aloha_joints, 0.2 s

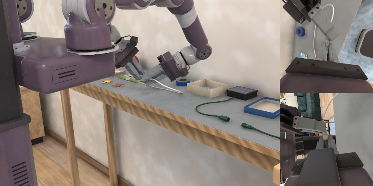R joints -3 81 0 65 -138 -87 90, 423 -20 73, -62 63 -46, 59 -1 -81, 17. L joints -22 4 74 86 160 17 -53, 426 21 85, 46 -29 -84, -88 1 -48, 12. Torso joints 737. Base. Camera -501 -924 413, 67 68 -29, 70 -71 -6
[-0.376, 0.065, 1.299, 1.495, 2.797, 0.298, -0.923, 0.13, -0.056, 1.414, -0.003, 1.136, -2.408, -1.513, 1.574, 0.18, 0.737, 0.000, 0.000, 0.000]

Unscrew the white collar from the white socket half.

[-0.362, 0.155, 1.142, 1.555, 2.563, 0.234, -0.688, 0.00, -0.060, 1.239, 0.063, 1.325, -2.385, -1.278, 1.388, 0.00, 0.735, 0.000, 0.000, 0.000]
